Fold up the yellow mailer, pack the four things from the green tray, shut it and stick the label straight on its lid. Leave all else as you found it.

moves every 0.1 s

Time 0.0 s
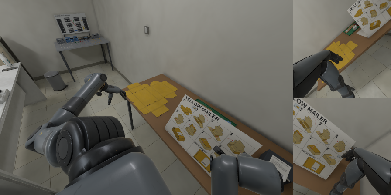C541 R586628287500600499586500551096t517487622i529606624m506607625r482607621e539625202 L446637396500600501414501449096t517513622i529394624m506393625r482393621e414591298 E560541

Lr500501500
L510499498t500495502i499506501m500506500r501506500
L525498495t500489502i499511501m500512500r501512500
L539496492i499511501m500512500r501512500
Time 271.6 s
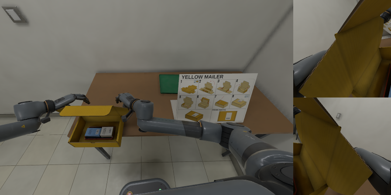C548 R464630349460589521452460578047t517514624i526577625m506578625r485578621e580601292 L407630346539590521454539421052t517488624i527419624m506419625r484419621e373548245 E493549

R532500496499495498500t500500499i500499500m500499500r500497500
R538505487497491496500t501507499i500496499m500498499e540473496
R540510478496486494500t500502500i500499500m500499500e543462498
R539512471495483493500t500505500i500497500m500498500
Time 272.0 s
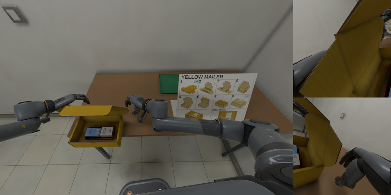C548 R479632344463592513440466572039t517519623i526574624m506575624r485575621e596590291 L407630346539590521453539421052t517488624i527419624m506419625r484419621e372548246 E493549

R535512465496483493500t500511498i500494499m500496499
R526510459498483493500t500499500i500501500m500499500
R513507451500482493500t500497500i500502500m500501500
R500503449502482492500
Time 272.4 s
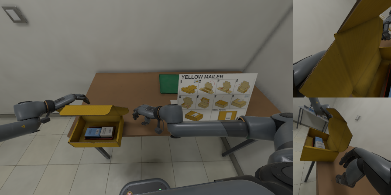C548 R490636326471596503421474555035t517521623i526573624m506574624r485575621e608576288 L407630346539590521453539421053t517488624i527419624m506419625r484419621e372548246 E493549

R490500452503483492500
R477496463502484490500e481490528
R462491476501484488500e461488547 Lt501500500
R454489486500486487500e446486553 Le500498501
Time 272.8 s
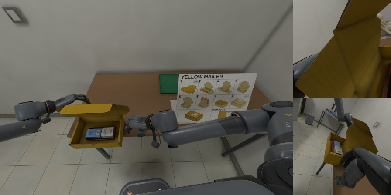C548 R481635310484599501407485534039t517519623i526574624m506575624r485575621e599573299 L407630346539590521453539421053t517488624i527419624m506419625r484419621e372548246 E493549

R452490492500488487500 Lt500499500
R461498495500491490500
R475512497500494494500
R487521500
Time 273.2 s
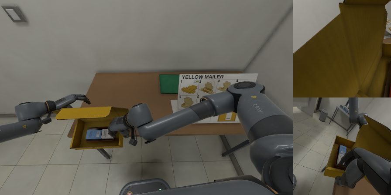C548 R466635307499600500402499521039t517519623i526574624m506575624r485575621e579569313 L408631346539589522454540421052t517488624i527419624m506419625r484419621e373547246 E493549

R494522501500499499500
R498516501500500500500
R499507500
hold
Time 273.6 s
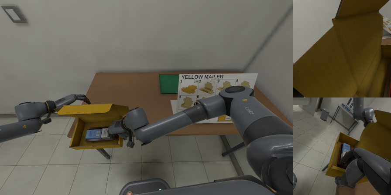C548 R464642307500600500402500520039t517519623i526574624m506575624r485575621e575574312 L408631346539589522454540421052t517487624i527419624m506419625r484419621e373547246 E493549

hold
hold
hold
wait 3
R502500500t500505500i500496500m500495500r500495500
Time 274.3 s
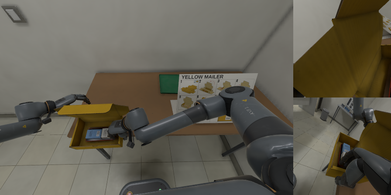C548 R464642307500600500402500520039t517519623i526574624m506575624r485575621e576574312 L408631346539589522454540421052t517487624i527419624m506419625r484419621e373547246 E493549

R503500500
R503500500i500496500r500495500
Rt500504500i500496500m500495500r500495500
Ri500496500r500495500
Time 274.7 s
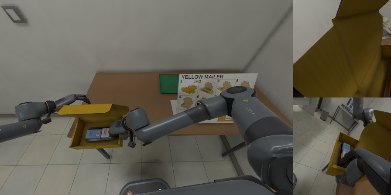C548 R465642308500600500402500520029t517524623i526570624m506570624r485569621e577574312 L408631346539589522454540421052t517487624i527419624m506419625r484419621e373547246 E493549

Rt500503500i500496500m500495500r500495500
Rt500503500i500496500m500495500r500499500
Rt500503500i500496500m500495500r500501500
Rt500503500i500496500m500495500
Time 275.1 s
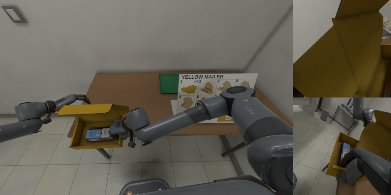C548 R465642308500600500402500520020t517527623i525565625m506563624r486567621e577574312 L408631346539589522454540421052t517487624i527419624m506419625r484419621e373547246 E493549

Rt500504500i500496500m500495500
Rt500504500i500496500m500499500
Rt500504500i500496500m500501500
Rt500504500i500495500
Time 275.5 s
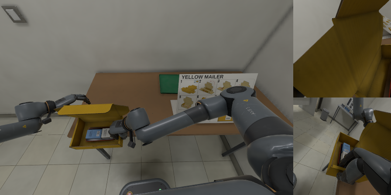C548 R465642308500600500402500520013t517531623i525560625m506562625r486568621e577574312 L408631346539589522454540421052t517487624i527419624m506419625r484419621e373547246 E493549

Rt500504500i500495500
Rt500504500i500495500
Rt500504500i500498500
R500500503t500505498i500496498m500497499r500499500 L497499503
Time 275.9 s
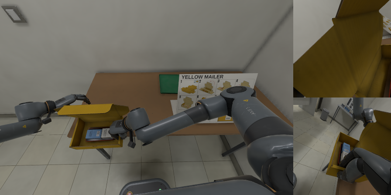C548 R465641308500600500402500520009t517534624i524557625m506563625r486568621e577574312 L408631346539589522454540421052t517487624i527419624m506419625r484419621e373547246 E493549

R500500507t502515495i499491496m500494498r500497499 L493499509
R500500511t503523490i499486494m500492497r500496499 L489498515
R499500514t503524490r500496499 L485497519500501500500
R499501517500501500500i499487495m500493497 L483497520
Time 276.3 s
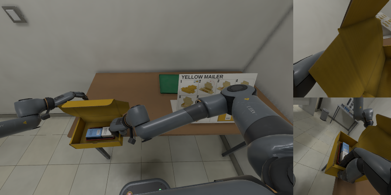C548 R465641311500600500402500520005t516536623i524555624m506561625r486567621e576572313 L403630352539589522453540421052t517487624i527419624m506419625r484419621e373549250 E493549

R499502517e497494503 L481495521
R500502519r500496499e497491504 L479492521
R500502520 L477490519
R500502522 L478487518499500501500
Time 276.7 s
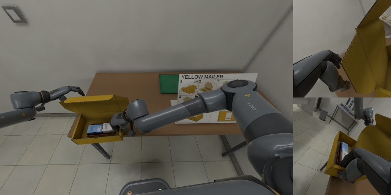C548 R464641319500600500402500520005t516536623i524555624m506561625r486567621e575568314 L394626360539589522453540421052t517487624i527419624m506419625r484419621e376551257 E493549

R500502522 L480486517498500502500
R500502523 L483484516496499504500
R500503523500502500500 L488485514494499505500
R500503522 L494486514493498506500
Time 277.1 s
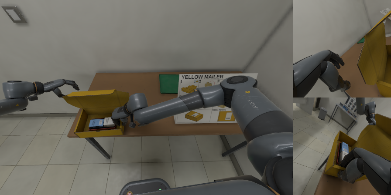C548 R464641328499600499402499521005t516536623i524555624m506561625r486567621e573566316 L387620366535592517452533419052t517487624i527419624m506419625r484419621e378549264 E493549

R500503521 L498488513493498507500
R500503521501501499500 L499489512493499507500
R500503520t505523491 L500489512493499507500
R500503519 L501490510493498507500
